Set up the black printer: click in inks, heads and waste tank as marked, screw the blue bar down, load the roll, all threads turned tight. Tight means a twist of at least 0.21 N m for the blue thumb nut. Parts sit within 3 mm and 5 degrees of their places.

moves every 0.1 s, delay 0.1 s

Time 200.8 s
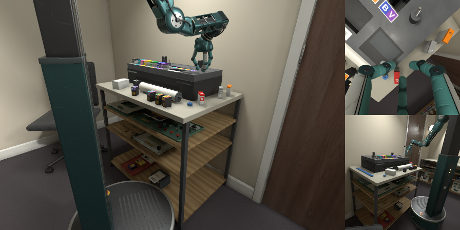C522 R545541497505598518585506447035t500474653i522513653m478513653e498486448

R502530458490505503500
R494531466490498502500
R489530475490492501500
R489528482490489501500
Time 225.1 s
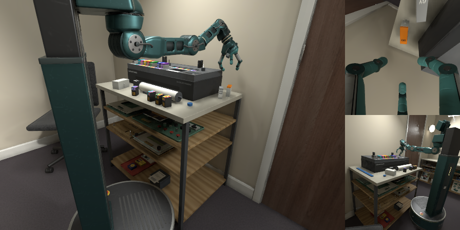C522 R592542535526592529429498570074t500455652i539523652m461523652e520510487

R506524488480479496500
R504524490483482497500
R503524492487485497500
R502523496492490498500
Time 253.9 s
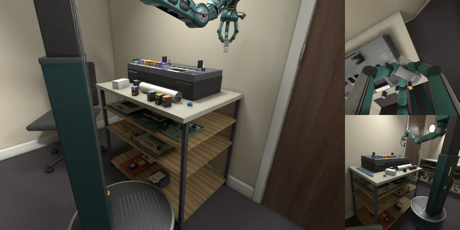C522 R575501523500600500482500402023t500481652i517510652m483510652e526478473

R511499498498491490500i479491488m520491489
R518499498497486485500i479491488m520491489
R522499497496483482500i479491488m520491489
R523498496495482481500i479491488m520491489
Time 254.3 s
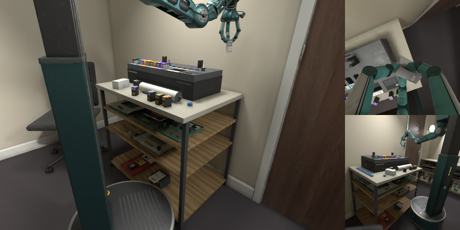C522 R581501522515599497496498400023t500481652i517510652m483510652e525479473

R522498496494483482500i479491488m520491489
R521499497493485484500i479491488m521491489
R518499498493487486500i479491488m521491489
R511499498496491490500i479491488m521491489
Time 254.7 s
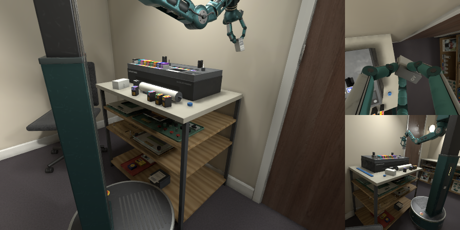C522 R591501520540592495517487402023t500481652i517510652m483510652e525480473

Ri479491488m521491489
Ri479491488m521491489
R500499500i479491488m521491489
Ri479491488m521491489
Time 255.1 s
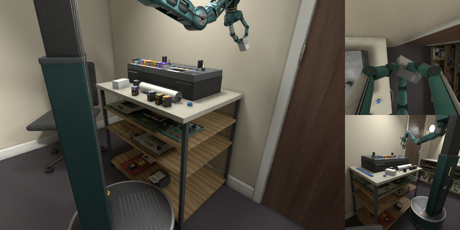C522 R593501519545589495522483404023t500481652i517510652m483510652e525481473

Ri479491488m521491489
Ri479491488m521491489 B496500499
Ri479491488m521491489 B489500497
Ri479491488m521491489 B479500494
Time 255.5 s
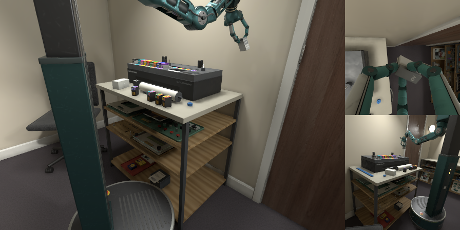C522 R593501519545589495522483404023t500481652i517510652m483510652e523481472

Ri479491488m521492489 B469500491
Ri479491488m521492489 B459500489
Ri478491488m521492489 B451501487
Ri478491488m521492489 B444501485
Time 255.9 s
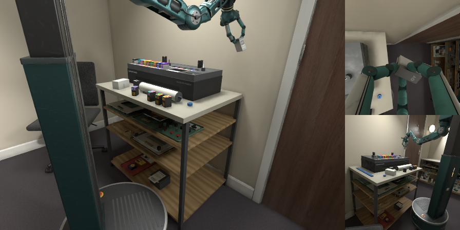C522 R582501510545589494520483403023t500481652i517510652m483510652e510481464

Ri478492488m521492489 B438501484
Ri478492488m521492489 B433501484
Ri478492488m521492489 B430501482
Ri478492488m521492489 B428501482
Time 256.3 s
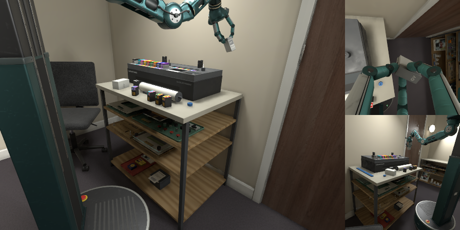C522 R562501494545589492515483403023t500481652i517510652m483510652e487481451

Ri478492488m521492489 B427501481
Ri478492488m521492489 B429501481
Ri478492488m521492489 B432501482
Ri478492488m521492489 B435501483
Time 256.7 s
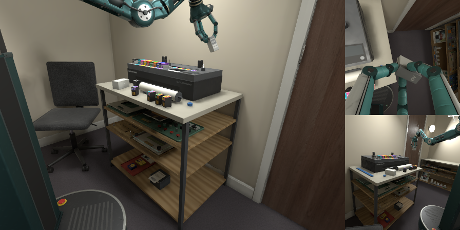C522 R537500477544589489510483402023t500481652i517510652m483510652e461481438

Ri478492488m521492489 B440501484
Ri478492488m521492489 B446501486
Ri478492488m521492489 B454501489
Ri478492488m521492489 B462501491
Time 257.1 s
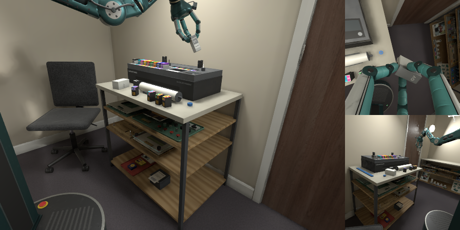C522 R517500464544589487505483402023t500481652i517510652m483510652e440481429

Ri478492488m521492489 B472500494
Ri478492488m521492489 B481500496
Ri478492488m521492489
Ri478492488m521492489 B500500502
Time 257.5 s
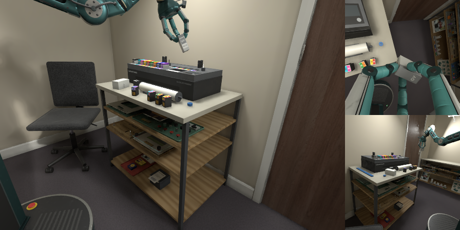C522 R507500459544589487503483401023t500481652i517510652m483510652e432481426

Ri478492488m521492489 B508500512
Ri478492488m521492489 B515501523
Ri478492488m521492489 B523501533
R500501503499500500500i478492488m521492489 B529501542
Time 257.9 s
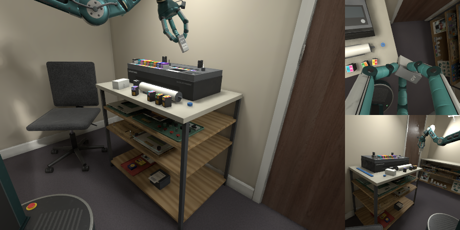C522 R508500467544589489508484402023t500481652i517510652m483510652e435481432

Ri478492488m521492489 B535502550
Ri478492488m521492489 B540502559
Ri478492488m521492489 B545503565
R500500502i478492488m521492489 B548503571
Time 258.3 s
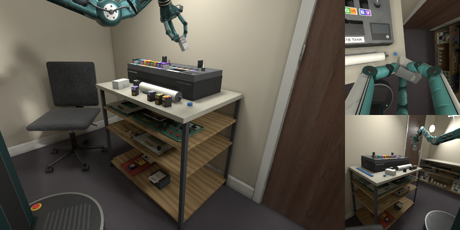C522 R509500496546589495523483404023t500481652i517510652m483510652e442481452

Ri478492488m521492489 B552504578
Ri478492488m521492489 B555504581
Ri478492488m521492489 B556505583
Ri478492488m521492489 B557505583
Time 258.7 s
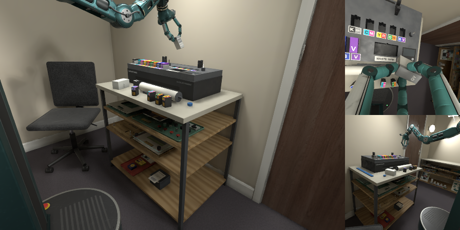C522 R501500538545589505544483412023t500481652i517510652m483510652e446481481

R498499500500499500500i478492488m521492489 B557505583
R498499500i478492488m521492489 B555505580
Ri478492488m521492489 B553504578
Ri478492488m521493489 B551504573
